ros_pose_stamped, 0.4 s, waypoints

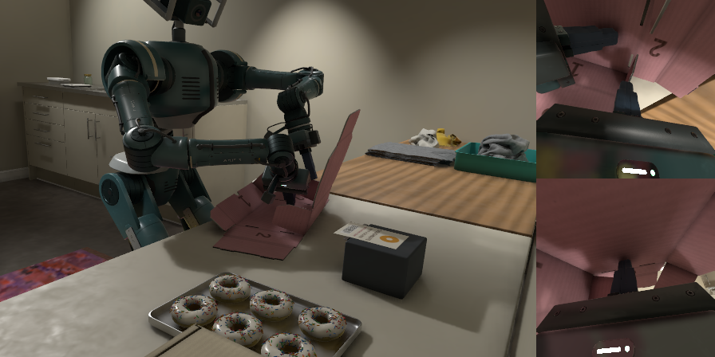R 490 -86 819, -14 64 -76, -97 -22 -1, 0. L 519 -27 884, 39 -3 -92, -20 97 -12, 0. Base. Camera 982 -1088 1157, -48 84 -24, 86 50 5
right_pose: {position: {x: 0.4895, y: -0.0857, z: 0.8185}, orientation: {x: -0.735, y: 0.582, z: 0.269, w: 0.221}}
right_gripper: {position: 0.0000}
left_pose: {position: {x: 0.5188, y: -0.0266, z: 0.8837}, orientation: {x: -0.112, y: 0.973, z: -0.040, w: 0.198}}
left_gripper: {position: 0.0000}
base: {forward: 0.0000, left: 0.0000, turn_left: 0.000}

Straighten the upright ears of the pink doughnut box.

right_pose: {position: {x: 0.4941, y: -0.1208, z: 0.8717}, orientation: {x: -0.742, y: 0.600, z: 0.234, w: 0.187}}
right_gripper: {position: 0.0178}
left_pose: {position: {x: 0.5216, y: -0.0249, z: 0.8756}, orientation: {x: -0.112, y: 0.973, z: -0.036, w: 0.196}}
base: {forward: 0.0001, left: 0.0000, turn_left: 0.000}
